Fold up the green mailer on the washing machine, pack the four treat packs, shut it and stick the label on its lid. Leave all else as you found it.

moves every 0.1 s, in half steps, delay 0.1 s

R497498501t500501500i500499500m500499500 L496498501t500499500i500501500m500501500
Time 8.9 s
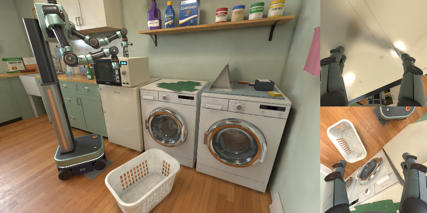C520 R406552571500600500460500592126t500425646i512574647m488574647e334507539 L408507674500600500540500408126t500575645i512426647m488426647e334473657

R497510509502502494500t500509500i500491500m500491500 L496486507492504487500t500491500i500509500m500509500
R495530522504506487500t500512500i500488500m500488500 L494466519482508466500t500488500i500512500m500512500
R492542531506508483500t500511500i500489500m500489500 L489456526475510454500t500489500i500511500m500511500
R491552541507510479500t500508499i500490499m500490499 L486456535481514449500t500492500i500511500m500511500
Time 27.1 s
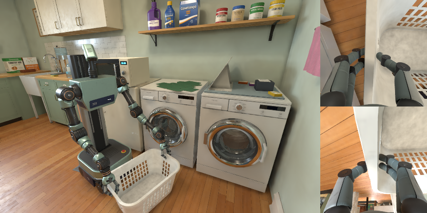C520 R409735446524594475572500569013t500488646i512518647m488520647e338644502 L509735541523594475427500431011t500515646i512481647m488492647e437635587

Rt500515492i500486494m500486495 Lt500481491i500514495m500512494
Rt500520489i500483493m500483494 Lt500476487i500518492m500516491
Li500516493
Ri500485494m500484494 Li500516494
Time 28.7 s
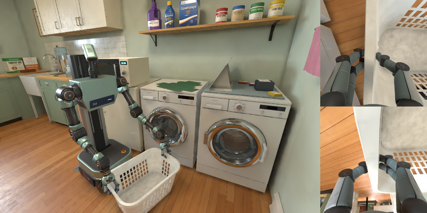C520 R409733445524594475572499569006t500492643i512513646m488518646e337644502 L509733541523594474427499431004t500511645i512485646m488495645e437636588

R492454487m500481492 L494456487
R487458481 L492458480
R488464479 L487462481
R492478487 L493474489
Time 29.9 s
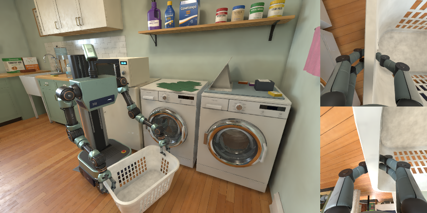C520 R405722440524594475574499568006t500492643i512513646m488518646e332644502 L507722533522594474426499433004t500511645i512485646m488495645e431639590

Li500516493m500512495 B508505468
B509505461
B510506454
B512507448
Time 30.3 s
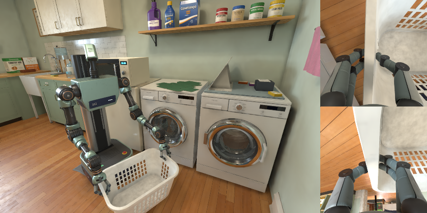C520 R396723434521594473580499560006t500492643i512513646m488518646e330644503 L507722516519594472419499441004t500511645i512485646m488495645e437639582

B514508442
B515508437
B515508433
B516508427
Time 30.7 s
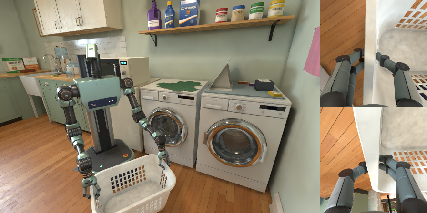C520 R379723428516594469590499544006t500492643i512513646m488518646e327644507 L503722488514594469410499457004t500511645i512485646m488495645e446639566

B517509426
B518510423
B519510419
B519509419
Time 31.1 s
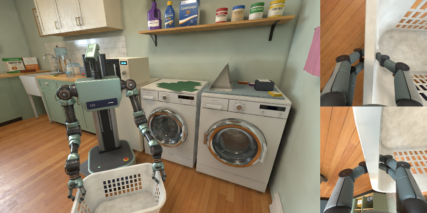C520 R356723424508594467598499522006t500492643i512513646m488518646e323644513 L491722454506594466402499479004t500511645i512485646m488495645e453639543

B519510419
B519510417
B519510418
B519510418
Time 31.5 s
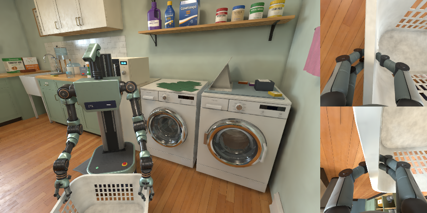C520 R331722425500594466600499497006t500492643i512513646m488518646e321644520 L468722421497594466400499504004t500511645i512485646m488495645e454639517

B519510421
B518509422
Rt500515493i500485493 B517509426
Li500517492m500511495 B516508430
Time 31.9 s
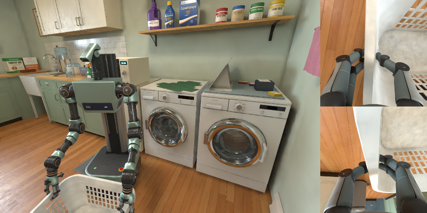C520 R307723432491594467596499473006t500492643i512513646m488518646e321644527 L440722395489594468404499528004t500511645i512485646m488495645e449639491

R499494502 B516508433
B515508438
B513507444
B511506449
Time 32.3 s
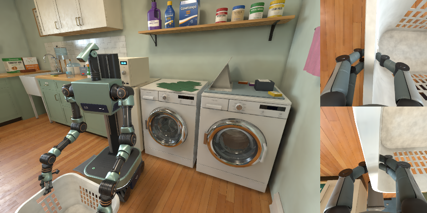C520 R290723443485594469589499455006t500492644i512513646m488518645e322644532 L413722380483594470411499546004t500511645i512486646m488495645e441639472

B510506455
B508505462
B507504470
B505503477
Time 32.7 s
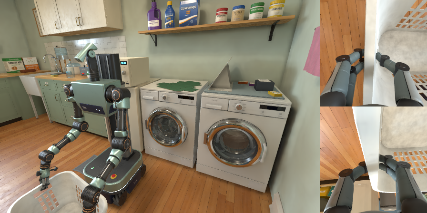C520 R280723451481594471582499443006t500492644i512513646m488518645e324644537 L394722373480594473418499557004t500511645i512486646m488495645e432639459

B504502484
B502501491
B500501496
Lt500478488m500510496 B498501494
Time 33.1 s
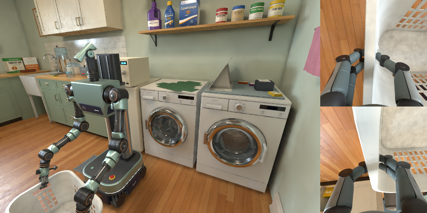C520 R277723454480594472580499440006t500492644i512513646m488518645e324644538 L387722371478594474420499561004t500511645i512486646m488495645e429639455

B497502487
B495503479
B494504471
B492505463
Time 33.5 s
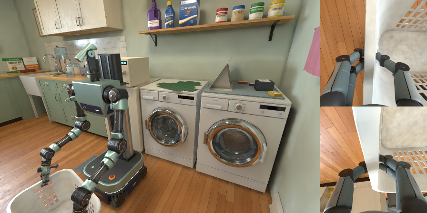C520 R275723460478594473577499436006t500492644i512513646m488518646e326644541 L381722372477594475423499564004t500511645i512485646m488495645e427639454

B491506457
B489507451
B488508445
B486509438
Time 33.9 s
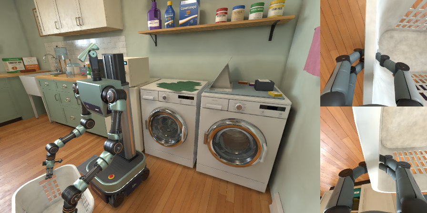C520 R272723479475594476567499426006t500492644i512513646m488518646e332644551 L365722377474594478433499574004t500511645i512485646m488495645e422639452

B486509435
B485510431
B484511427
B483511424
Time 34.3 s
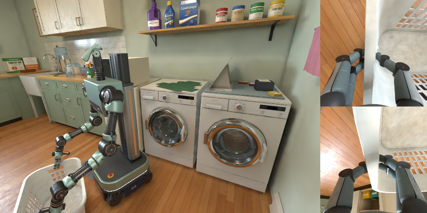C520 R271723507471594482551499414006t500492644i512513646m488518645e345644565 L341722388470594484450499586004t500511645i512485646m488495645e413639450

B483512419
B483512418
B482512418
B482512417
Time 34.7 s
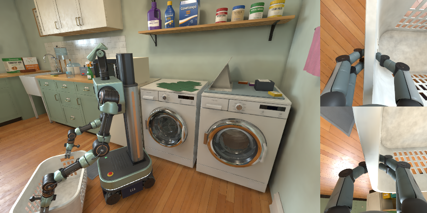C520 R278722540467594490529499404006t500492644i512513646m488518645e363644577 L317722407467594492472499596004t500511645i512485646m488495645e402639450

Rt500515493m500479491 B482513416
B483512419
B483512421
B483511422
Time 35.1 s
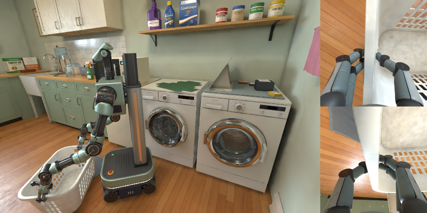C520 R293722570466594498504499400006t500492644i512513646m488518645e385644586 L298722433466594500497499600004t500511645i512485646m488495645e391639453

B484511426
B485510428
B486510433
B486509439
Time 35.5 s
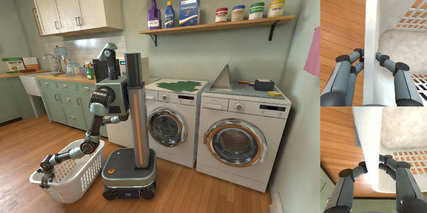C520 R313722594466594506481499402006t500492644i512512645m488518645e407644588 L287722459467594508519499598004t500511645i512485646m488495645e381639458

B487508444
B489507449
B491506457
B492505462
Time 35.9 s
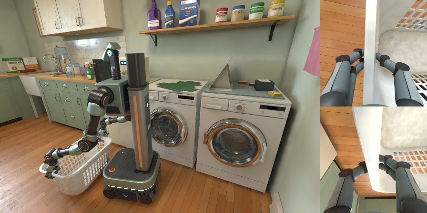C520 R331722608467594511465499406006t500492644i512512645m488518645e423644587 L283722479469594513535499594004t500511645i512485646m488495645e375639462

B493504470
B495503477
Lm500509497 B497502485
B498501492
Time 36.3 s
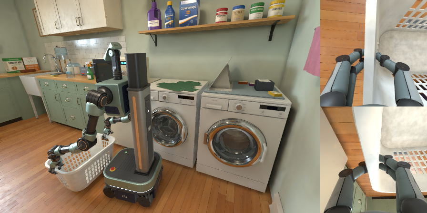C520 R340722614469594514457499409006t500492644i512512645m488518645e431644585 L282722490470594516543499590004t500511645i512485646m488495645e372639466

hold
hold
hold
R502498501500500500500 L499496502500500500500
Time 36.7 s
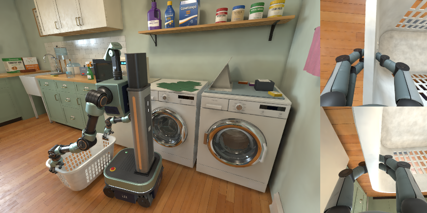C520 R341722615469594514457499410006t500492644i512512645m488518645e433644585 L282722491470594516544499590004t500511645i512485646m488495646e372639466

R509510505500502500500 L496508511499502502500
R513524511500506500500 L491522520497504503500
R513532513501508498500 L491532520497504501500
R509532509 L491532516497504503500m500511495
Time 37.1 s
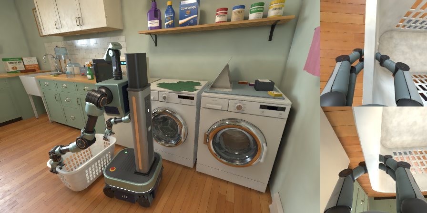C520 R343727616469594515455499411006t500492644i512512645m488517645e433644586 L280726494470594517546499589004t500511644i512485646m488495646e369637469

R507532504 L496534507
R504532501t500511496i500489496m500484494 L499534502t500483492i500513495m500508497
R502518501t500504499i500496499m500494499 L500520500t500494498i500505499m500503500
R502504501t500499500i500501500m500501500 Lt500501500i500499500m500499500
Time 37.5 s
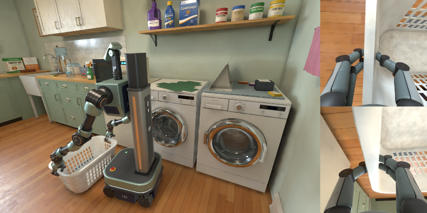C520 R344734617469594515454499411006t500491644i512512645m488517645e430644587 L279734495470594517547499588004t500511645i512485646m488495646e361633473

Rt500498499i500502499m500502500 Lt500502500i500498500m500498500
Rt500497499i500503499m500503500 Lt500503499i500497499m500497499
Rt500496500i500503500m500504500 Lt500503500i500496500m500496500
Rt500483501i500513501m500513501 Lt500513500i500486500m500482500
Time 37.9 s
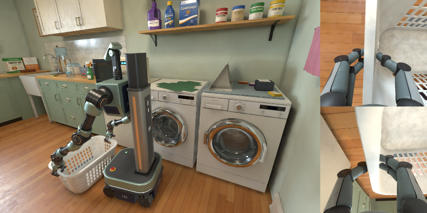C520 R344735617470594515454500411012t500489644i512516645m488521645e430644587 L279735495470594516547500588010t500515645i512483646m488492646e360633474

Rt500480502i500518501m500518501 Lt500518501i500482501m500479501
Ri500514501m500512501 Li500487501m500481501
Ri500507500m500503500 Li500495500m500489500
Rm500496500 Lt500503500i500501500
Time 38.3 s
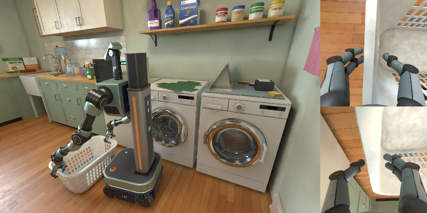C520 R344735617470594516454500411046t500470646i512531647m488536647e430644587 L279735495469594516547500588045t500531645i512467647m488472647e360633474

Rt500498500m500496500
Li500501500m500499500
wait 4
R500500500 L502498501
hold
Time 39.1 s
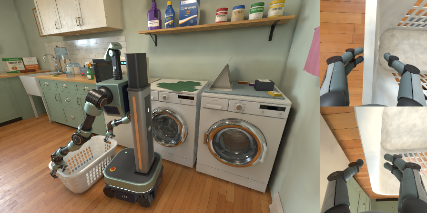C520 R344735617470594516454500411047t500467646i512532646m488532647e430644587 L279735495469594516547500588047t500533645i512468647m488469646e360633474

R500500500
L500498500
hold
R502494501 L500494500
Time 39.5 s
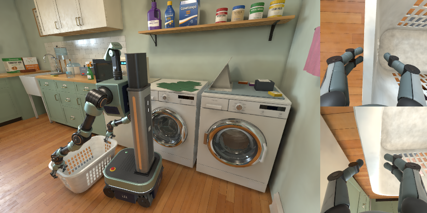C520 R344735617470594516454500411047t500467646i512532646m488532647e429644587 L279735495470594516547500588047t500533645i512468647m488469646e360633474

R502470501 L500470500
R503444499 L501444498
R501432498 L503432499
R500430500 L503430499
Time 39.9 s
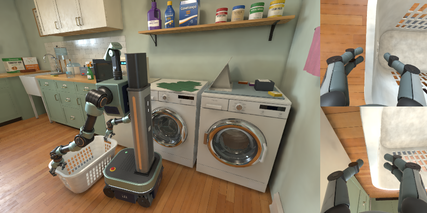C520 R344727617470594516454500411047t500467646i512532646m488532647e432644587 L279727495469594516547500588047t500533645i512468647m488469646e365636472

R499430502 L502430501
R500434500 L500434500
R500458500 L500458500
L502484501
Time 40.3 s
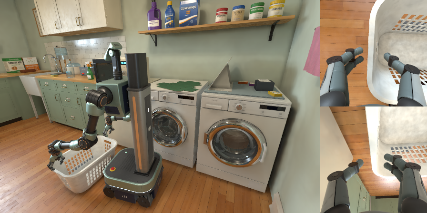C520 R344713617470594516454500411047t500467646i512532646m488532647e437644586 L279713495469594516547501588047t500533645i512468647m488469646e372639469

R502498501
L500498500
hold
Lt500505502i500495502m500495502
Lt500515503i500483503m500483503
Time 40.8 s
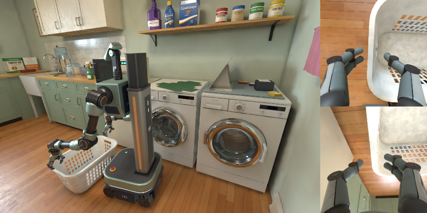C520 R344712617470594515454500411047t500467646i512532646m488532647e437644586 L280712495470594516547500588047t500533645i512468647m488468647e373639468

Lt500533502i500468502m500468502
Lt500536499i500466499m500466499
Lt500528497i500477498m500477498
Lt500513497i500486497m500486497
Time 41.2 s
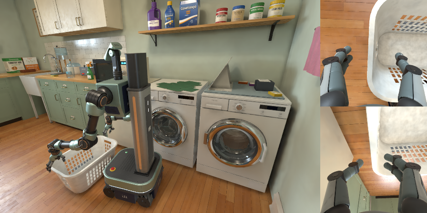C520 R344712617470594516454500411047t500467646i512532646m488532647e437644586 L280712495469594516547500588114t500567648i512435649m488436649e373639468

Lt500505498m500493498
hold
hold
Rt500495502i500505502m500505502
